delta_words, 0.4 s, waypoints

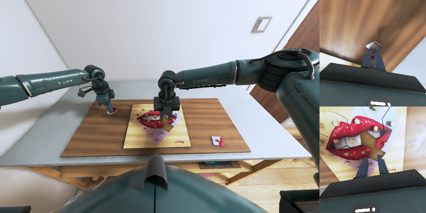R 29 413 341, 0 100 1, 100 0 3, 27. L -273 423 416, 0 100 0, -24 0 97, 11. Base. Camera 498, 0 70 71, 100 0 0

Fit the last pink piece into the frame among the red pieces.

R right 111 up 2 near 40 ccw 1 L right 132 up 3 near 15 cw 24 close 11 B500500500
